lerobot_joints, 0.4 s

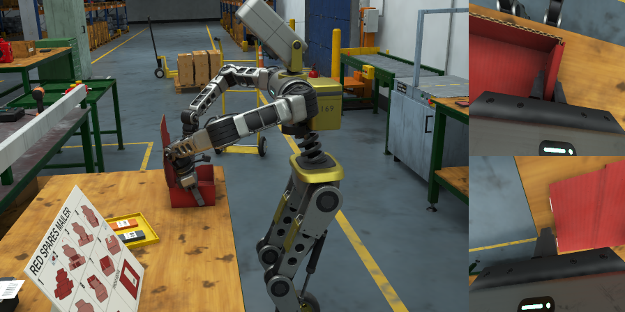R joints 92 55 -121 101 -95 61 -134, 419 -288 823, 0 0 -100, -1 100 0, 0. L joints 81 28 -108 85 103 -78 53, 393 124 822, -36 -2 -93, 1 100 -2, 13. Torso joints 423. Base. Camera 391 1756 1514, -7 -95 -31, -100 9 -3
{"right_j1.pos": 92.0, "right_j2.pos": 55.3, "right_j3.pos": -121.2, "right_j4.pos": 101.1, "right_j5.pos": -95.1, "right_j6.pos": 60.6, "right_j7.pos": -133.9, "right_grip.pos": 0, "left_j1.pos": 80.9, "left_j2.pos": 28.1, "left_j3.pos": -107.9, "left_j4.pos": 84.8, "left_j5.pos": 102.6, "left_j6.pos": -78.4, "left_j7.pos": 53.1, "left_grip.pos": 12, "t1.pos": 423.4, "forward.pos": 0.0, "left.pos": 0.0, "turn_left.pos": 0.0}

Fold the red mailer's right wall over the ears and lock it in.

{"right_j1.pos": 90.3, "right_j2.pos": 54.1, "right_j3.pos": -121.5, "right_j4.pos": 101.4, "right_j5.pos": -96.6, "right_j6.pos": 59.4, "right_j7.pos": -131.6, "right_grip.pos": 0, "left_j1.pos": 78.9, "left_j2.pos": 26.2, "left_j3.pos": -108.3, "left_j4.pos": 80.3, "left_j5.pos": 105.1, "left_j6.pos": -81.2, "left_j7.pos": 50.1, "left_grip.pos": 10, "t1.pos": 422.5, "forward.pos": -0.1, "left.pos": 0.0, "turn_left.pos": 0.0}
